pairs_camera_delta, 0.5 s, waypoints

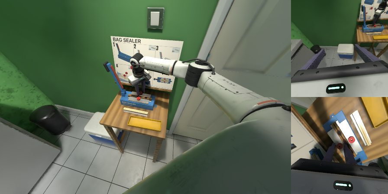R -35 -36 715, 4 60 80, -82 47 -32, 36. L -523 168 172, -2 -23 97, 100 3 3, 128. Base. Head -28 46. Camera 581, 0 -70 -72

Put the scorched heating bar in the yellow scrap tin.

R: position x=+12 y=-6 z=-26 rotation rx=+2.2 ry=+21.4 rz=+36.7 grip=-5 | L: position x=+0 y=+0 z=+0 | base forward=+0 left=+0 turn_left=+0.0
